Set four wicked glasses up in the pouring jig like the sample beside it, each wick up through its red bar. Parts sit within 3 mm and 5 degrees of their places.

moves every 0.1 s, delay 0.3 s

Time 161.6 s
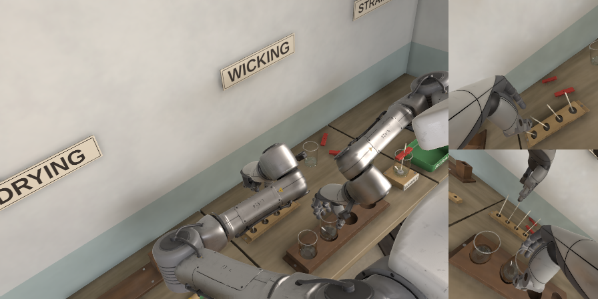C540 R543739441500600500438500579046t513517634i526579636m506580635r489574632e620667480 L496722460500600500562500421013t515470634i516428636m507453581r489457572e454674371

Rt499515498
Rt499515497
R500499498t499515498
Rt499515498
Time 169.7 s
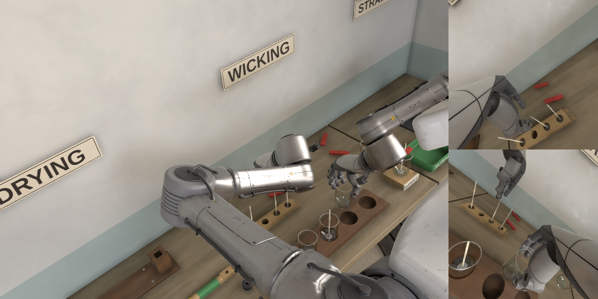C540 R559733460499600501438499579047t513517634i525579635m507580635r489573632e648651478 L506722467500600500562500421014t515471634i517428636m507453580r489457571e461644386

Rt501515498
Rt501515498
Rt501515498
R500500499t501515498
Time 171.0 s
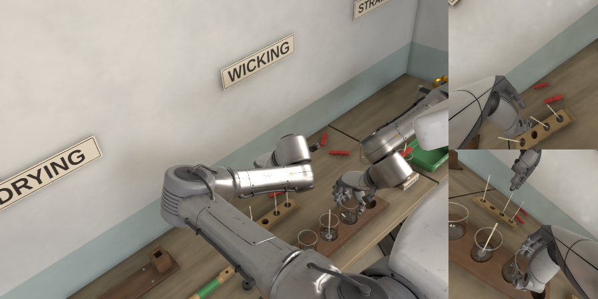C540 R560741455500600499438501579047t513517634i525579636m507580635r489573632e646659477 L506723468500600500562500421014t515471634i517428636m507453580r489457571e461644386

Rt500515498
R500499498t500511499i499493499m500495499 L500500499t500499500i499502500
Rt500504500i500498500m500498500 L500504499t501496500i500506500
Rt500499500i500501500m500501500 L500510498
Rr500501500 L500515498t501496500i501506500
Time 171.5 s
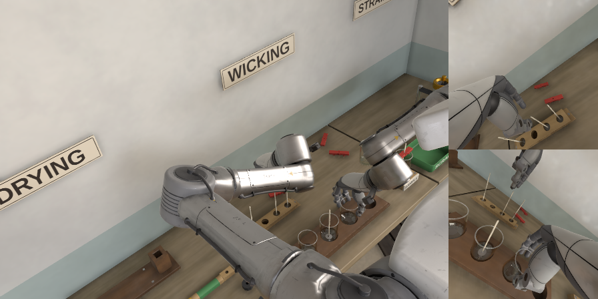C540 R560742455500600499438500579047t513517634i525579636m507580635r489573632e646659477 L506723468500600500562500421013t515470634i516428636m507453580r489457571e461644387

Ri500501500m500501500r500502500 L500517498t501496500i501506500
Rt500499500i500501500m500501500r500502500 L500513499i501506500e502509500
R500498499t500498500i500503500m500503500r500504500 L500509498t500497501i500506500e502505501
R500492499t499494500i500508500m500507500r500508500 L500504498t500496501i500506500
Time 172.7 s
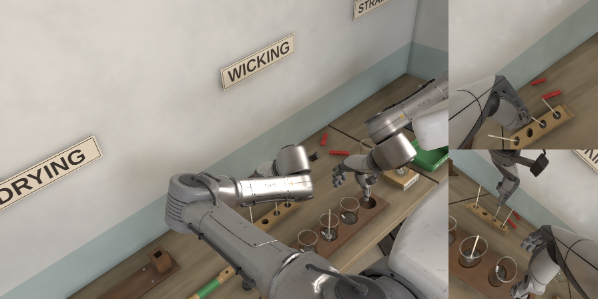C540 R565728464500600499438500578080t511502634i525598636m507598635r489599631e656644475 L506731467500600500562500421000t517459635i518443636m507453579r489457570e462650387

R522503550 L506459497
R522503550e512487492 L516454495e504469505
R523503549e508489494 L529457492e511470510
R523503549 L541466490e518478515
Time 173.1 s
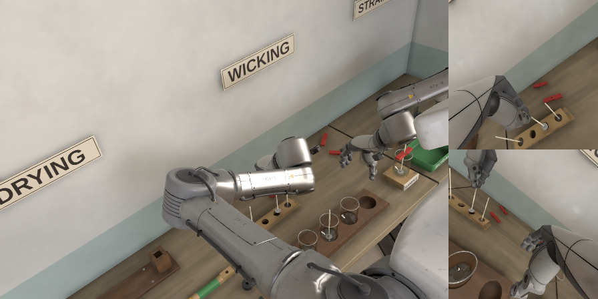C540 R575729485500600500438501578079t511503634i525598636m507598635r489600631e667636469 L507720467500600500562500421000t517460635i518444636m507453578r489457569e461643386

R523503549 L549477489e524487519
R522503547 L553488488e529496522
R520503543 L553495487e531499522
R514501532 L553497487
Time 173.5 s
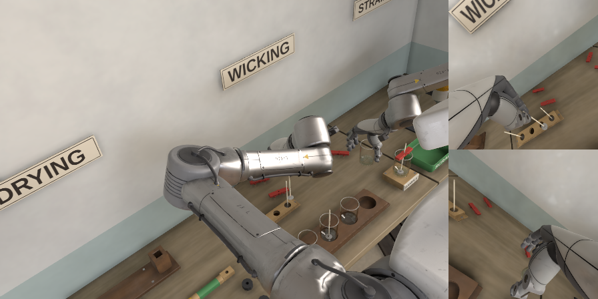C540 R585731506500600499438501578079t511503634i525598636m507598635r489600631e670632467 L522706464500600500562500421000t517459635i518444636m507453578r489457569e468633392

R509500519 L553499487
R504499508 L552501486
L547501488
L535502491e527502512
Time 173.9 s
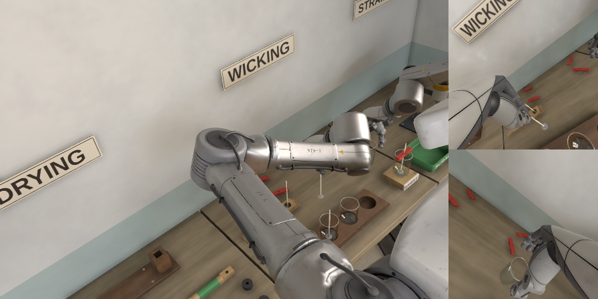C540 R591732521500600499438501578079t511503634i525598636m507598635r489600631e670632467 L545705459500600500562500421000t517459635i518444636m507453578r489457569e482634400

L521502494
L509501496
L503500498
hold
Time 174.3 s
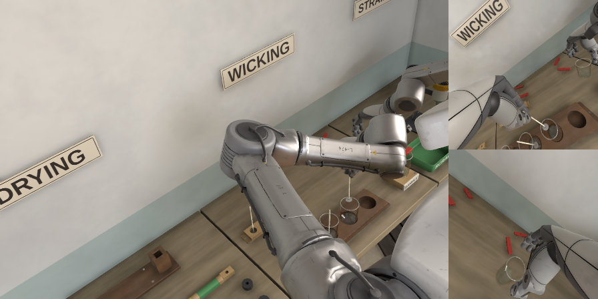C540 R592733521500600500438500578079t511503634i525598636m507598635r489600631e670633467 L560706455500600500562500421000t517459635i518444636m507453578r489457569e494635406

R500499498
L499500498
L499507498502500500500
L499517497503500500500
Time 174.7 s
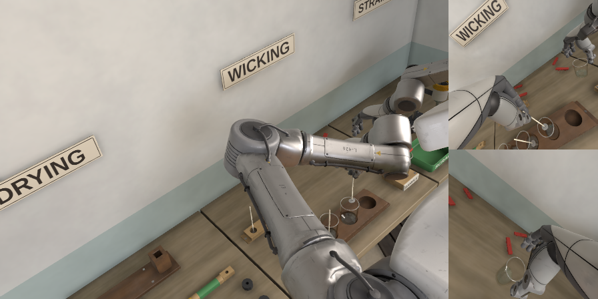C540 R592733521500600500438500578079t511503634i525598636m507598635r489600631e670633467 L561706455500600500562500421000t517459635i518444636m507453578r489457569e494635406

L499530497503500500500
L499538498502500500500
L500537498e506524501
L500531498501500500500e506517501
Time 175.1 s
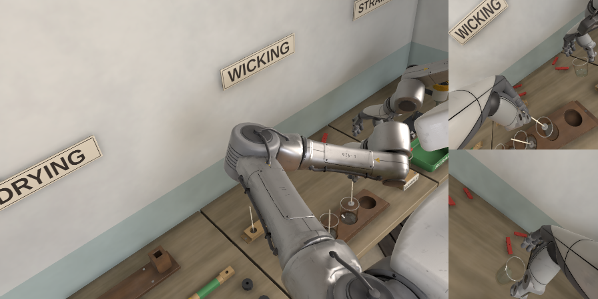C540 R592733521500600500438500578079t511503634i525598636m507598635r489600631e670633467 L560713455500600503562502421000t517459635i518444636m507453578r489457569e494640406

L500521498
L499513498
L499504499
hold
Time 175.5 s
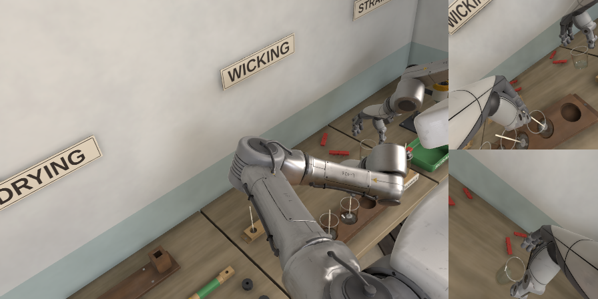C540 R592733521500600500438500578079t511503634i525598636m507598635r489600631e670633467 L560727455499600504562503421000t517459635i518444636m507453578r489457569e496648406

hold
L500499498
R500501498m499498500r500498500 Lt500498499i500502499r500500499
R500510498t501504500i500497500m499495500r500494500 L500500498t500499500i500501500
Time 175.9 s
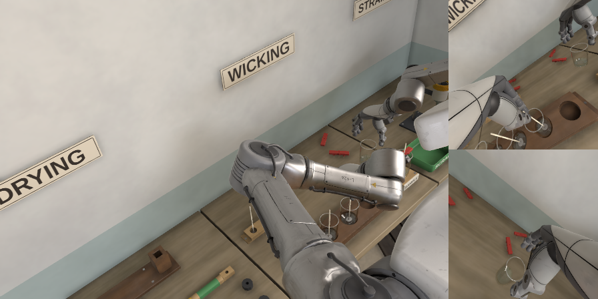C540 R592733521500600500438500578079t511503634i525598636m507598635r489600631e670633467 L560728455500600504562503421000t517459635i518444636m507453578r489457569e496649406

R500520498t501507500i500494500m500492500r500491500 Lt500501500i500499500r500500501
R500525498t502509500i500491500m500490500r500490500 L500500499r500500501
R500524499t502510500i500490500m500489500r500490500 Lt500501500i500499500
R499515498t502510500i500490500m500489500r500490500 Lt500501500i499496500
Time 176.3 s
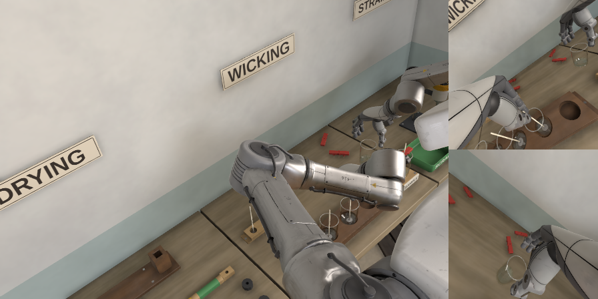C540 R592737521500600500438500578071t511507634i525595636m506593635r489594631e669635468 L560728454500600504562503421000t517460635i518443636m507453578r489457569e496649406

R500506498t502510500i500490499m500495500r500494500 Lt500502499i499492500
Rt500498500i500494500m500495500r500495500 L500498498t499506499i498485499m500500501
Rt500499500i500498500m500499500r500495500 L500496498t499508500i499485499m500500502r500500501
Rt500505499i499497499m500498499r500495500 L500491499t499508500i499489500
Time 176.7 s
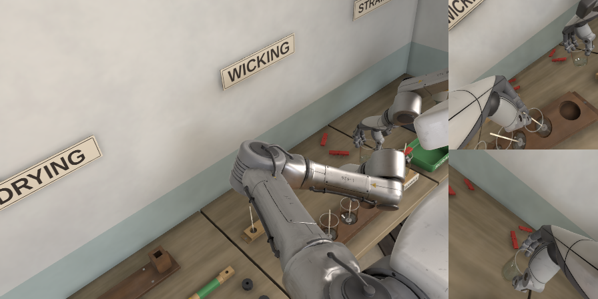C540 R592744522500600500438500578049t513517634i525582636m506582636r489581631e667639469 L560729455500600504562503421000t516463635i518443636m507453578r489457570e496649406

Rt501513498i499496499m500498499 L499483500t499504500r500500501
Rt501516498i499493499m500496499 L493471502t500501500m500500501r500500501
Rt501514498m500495499 L484463505e484475495
Rt501514498i499491499m500493499r500498500 L470468511499500500500t500499500e477474493
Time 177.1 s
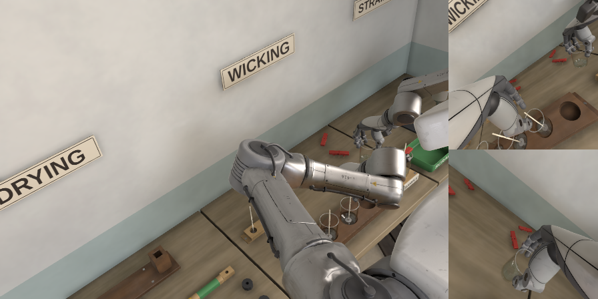C540 R592744522500600500438500578048t513517634i525581635m506581635r489576631e667639469 L560725455500600504562503421014t515471634i517428635m507453580r489457571e496648406

R499497498t501514498 L457479518
R499492497t501514498 L449490521499500500500
R499484495t501515498 L447495523499500500500
R496476484t501515498 L448501522499500500500e473497485
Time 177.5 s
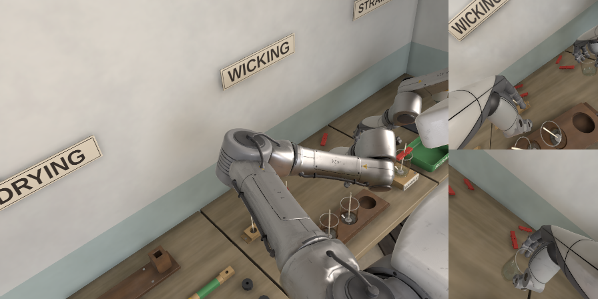C540 R592744522500600500438500578046t513518634i525580636m506581636r489574631e667639469 L549713460500600503562502421014t515471634i517428635m507453580r489457571e486638403

R493471470t501515498 L449505521499500500500e478500487
R490475457t501515498 L453512518e482508489
R488484449t501515497 L460519515500500500500e488515493
R487493445t500515497 L475522510e496517497
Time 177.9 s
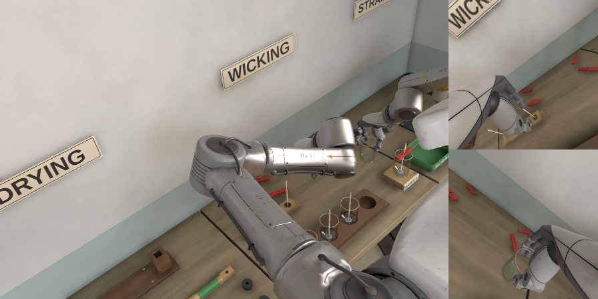C540 R590736516500600500438500578046t513518634i525580636m506581636r489574631e670634467 L527713470500600500562500421014t515470634i517428635m507453580r489457571e475637397

R487496444t500515498 L489518505e500513499
R487499444t500514498 L499511500
R487501445t500514498
R487502447t500515498
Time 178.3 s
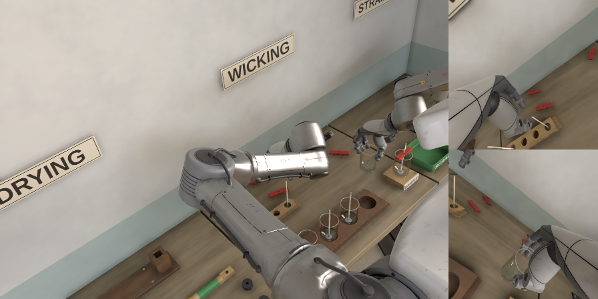C540 R585731495500600500438499579046t513518634i525580636m506581636r489574631e673632465 L516721475500600500562500421014t515470634i517428635m507453580r489457571e471642394

R488503451t500515498
R491504464t500515498
R495505478t500515498
R499504490t500515498
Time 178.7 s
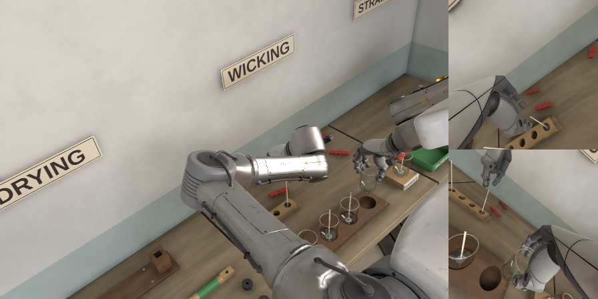C540 R579733474500600500438499579046t513518634i525580636m506581636r489574631e670638468 L516722475500600500562500421014t515470634i517428635m507453580r489457571e471643394

Rt500515498
R500499498t500515497
Rt500515497i500491498
Rt500515498
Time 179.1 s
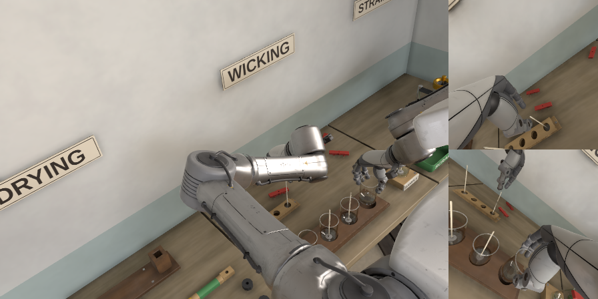C540 R578734468500600500438500579046t513518634i525580636m506581636r489574631e668641469 L516723475500600500562500421014t515470634i517428635m507453580r489457571e471643394

R500503499t500515498
R500508500501500499500t500515498i499492499
R501513500t500515498
R500515499t500515498
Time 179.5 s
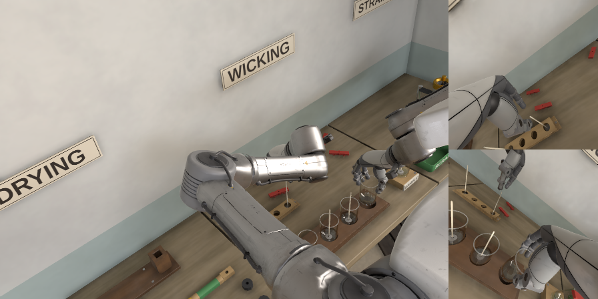C540 R578735468500600500438500578046t513518634i526580635m506580636r489574631e668641469 L516722475500600500562500421014t515470634i517428635m507453580r489457571e471643394

R500512498t500515497
R500507498t500515497
R500503498t500515498
Rt500515498
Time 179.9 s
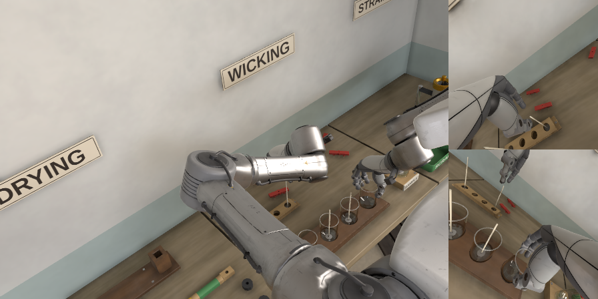C540 R578741469501600501438500578046t513518634i526580636m506581636r489574631e666646470 L516723475500600500562500421014t515470634i517428635m507453580r489457571e471643394

Rt500515498
Rt500515498
R500499499t500511499i499494499m500496499 L499500499t500498500i499501500
Rt500504500i500498500m500498500 L499505499t501495500i500504500
Rt500500499i500501500m500501500 L500510498
R500499499t500500499r500501500 L500514498t501496500i501505500
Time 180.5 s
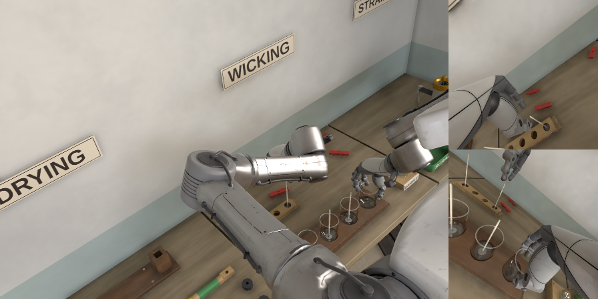C540 R578742468501600501438500578046t513518634i526580636m506581636r489574631e666647470 L516722475500600500562500421014t515470634i516428635m507453580r489457571e471643394

Rt500499500i500501500m500501500r500502500 L500516499t500496500i500504500
Ri500501500m500501500r500502500 L500514499t500496500i500504500
R500498499t500498500i500503500m500503500r500504500 L500509498t500496500i500504500
R500493499t499495500i500508500m500507500r500509500 L500504498t501496500i501504500
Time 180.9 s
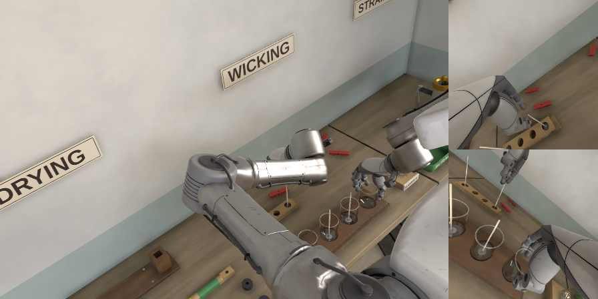C540 R578742469501600501438500578050t513516633i526581636m506582636r489574631e666647470 L516727475500600500562500421006t516465634i517433635m507453580r489457571e472647394

R500485499t499493500i500510500m500509500r500515500 Lt501496500i501505500
R500472501500501500500t499494500i499509499m500508499r500515500 Lt501496500i501505500
R500464505500503501500 Lt500496500i500505500
R499473520499508502500t500499500e504480497 Lt500496500i500505500
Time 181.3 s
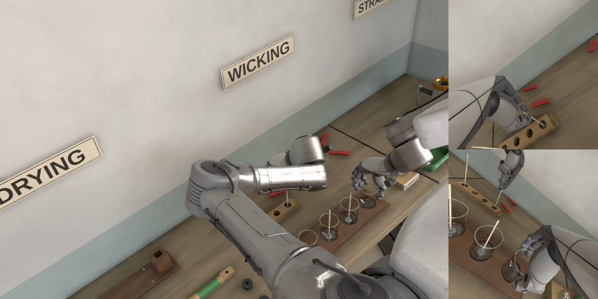C540 R578740469501600501438500579059t512512634i526587636m507587636r489582631e667645469 L516731475500600500562500421000t517460634i517438635m507453580r489457571e472649394

R499489535498514503500e498491500 L500498498t500499499i500502499m500500499r500500499
R500502543498517504500e497501502 L500493499t500499499i500502499m500500498r500500498e501494502
R500508544499518504500i500499500e496508503 L500485499i500501499m500500498
R500509544500518504500e492510505 L501471499i500498499m500500498
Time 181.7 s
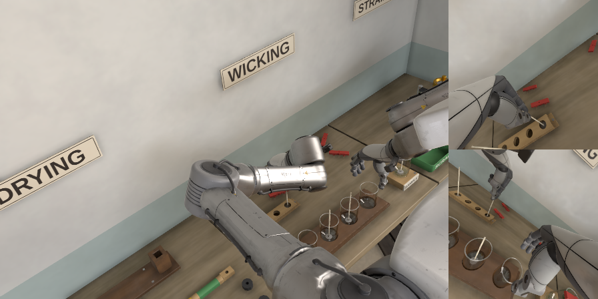C540 R578729475499600500445499583070t512508634i525594635m507593635r489594631e669637468 L516731475500600500562500421000t517458635i517441637m507453580r489457571e472649394

R500510542500518504500 L505460498
R500510541500518505500 L515456497500502499500
R500510542500518505500 L525457496500503500500t500496499i500502500r500500499e509474506
R500510543501518504500 L537466495499504500500e518476511
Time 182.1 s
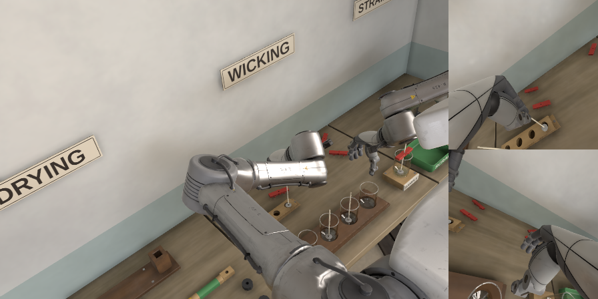C540 R578733494493600499468499595070t512508634i525593635m507594635r489594631e666640470 L516723475500600500562501421000t517459635i518443636m507453578r489457569e471642394

R500510543502518504500 L545475495499505500500
R500512542502518504500 L549486494500506500500t500498500
R499512542502517504500 L552491494500507500500
R500517537502516504500 L552497494500507500500
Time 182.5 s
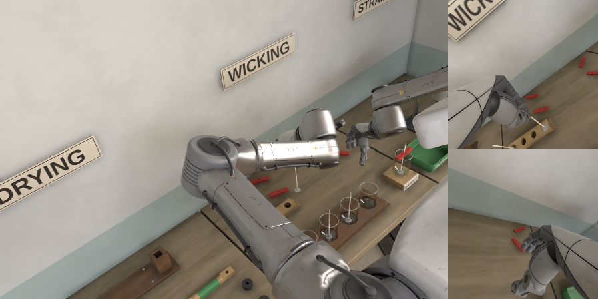C540 R578737512486599501494498600070t512508634i525593635m507594635r489594631e662646472 L528707474500600500558500418000t517457634i517441636m507453577r489457568e477632398

R500521532502514503500 L552499494500506500500t500498499e534502516
R500520519502509502500 L552499494500506500500e536501515
R499516508 L552499494500506500500e535503513
R500509500501501500500 L550501493500506499500e534503511
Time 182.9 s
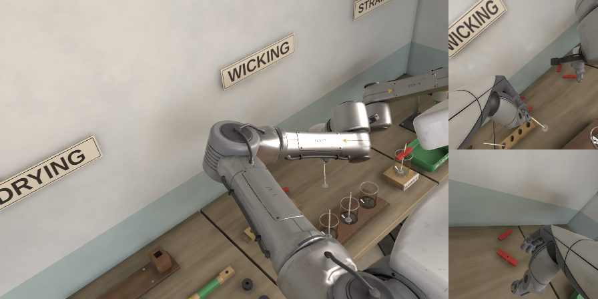C540 R578744529481598506518498598070t512508634i525593635m507594635r489594631e655653475 L550705472500600500550500413000t517457635i517441636m507453577r489457568e490632404

L544500494500506499500e534495509
L532501495e529488506
R499499498 L520502497501502500500e521492504
L509502498
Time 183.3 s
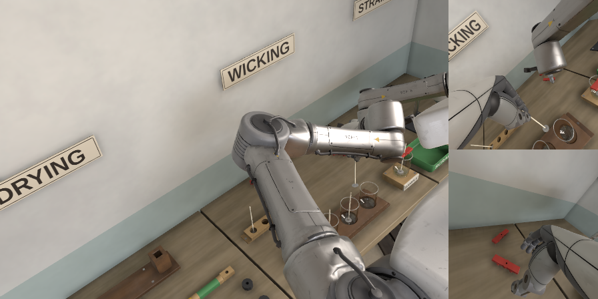C540 R579750534480598508524497597070t512508634i525593635m507594635r489594631e652657475 L571705470500600500542500409000t517457634i517441636m507453577r489457568e505631409

L502500498
hold
hold
L500508497503500501500
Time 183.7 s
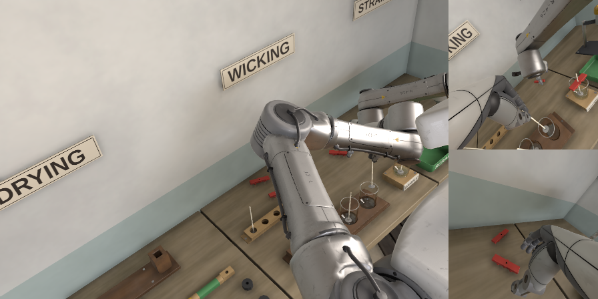C540 R578750533481598508523496597070t512508634i525593635m507594635r489594631e652657475 L578706469500600500540500408000t517457634i517441636m507453577r489457568e510629409

L500518497505500502500
L500530497506500503500
L500537497505500502500e506533502
L500538497503500501500e502539500
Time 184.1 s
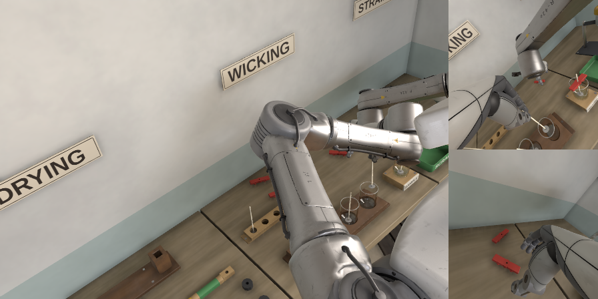C540 R578750533481598508523496597070t512508634i525593635m507594635r489594631e652657475 L578708469499600503540503408000t517457634i517441636m507453577r489457568e510632410

L499532498e501535499
L499522498e502525499
L500513498e501519499
Le500511499
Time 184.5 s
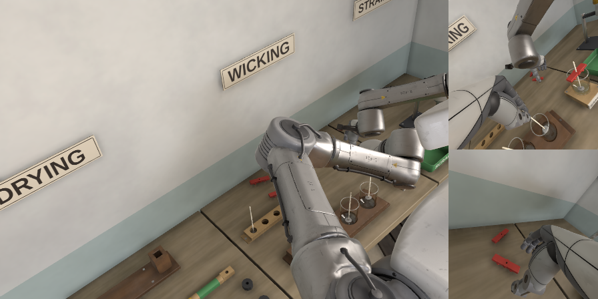C540 R578750533481598508523496597070t512508634i525593635m507594635r489594631e652657475 L578723468497600508540509409000t517457634i517441636m507453577r489457568e512645410

L500501499
hold
hold
Lt499499500
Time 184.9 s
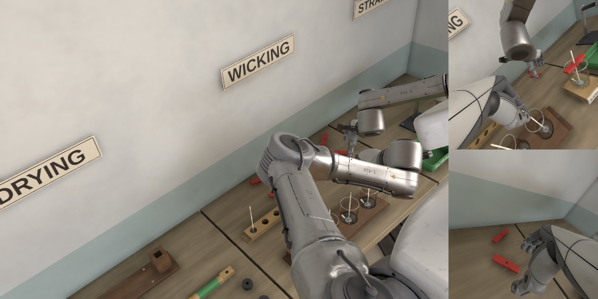C540 R578750533481598508523496597070t512508634i525593635m507594635r489594631e652657475 L578728468496600508540509409000t517457634i517441636m507453577r489457568e512650410

Li500501500
Lt500500499i500499500
Lt500501500
Li500499500
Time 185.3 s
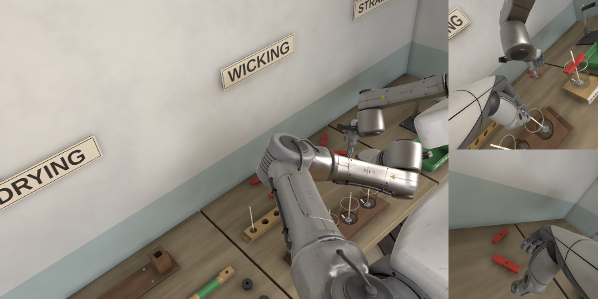C540 R578750533481598508523496597070t512508634i525593635m507594635r489594631e652657475 L578728468497600508540509409000t517458635i517442636m507453577r489457568e512650409

Lt500502500i500498500
Lt499503500i499496500
Lt499506500i499493500m500500501r500500502
Lt499509500i499491500m500500502
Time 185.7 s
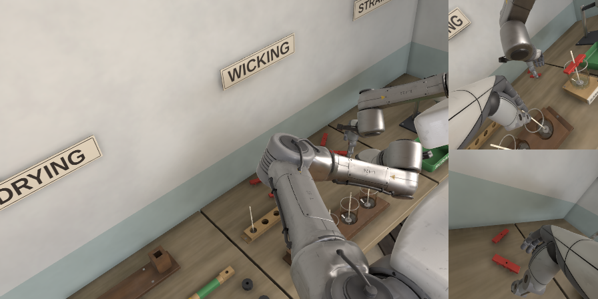C540 R578750533481598508523496597070t512508634i525593635m507594635r489594631e652657475 L578728468497600508540509409000t517459635i517440636m507453577r489457568e512650410

Lt498511500i499490500r500500502
Lt498511500i499490500m500500502
Lt498511500i500489500r500500501
hold
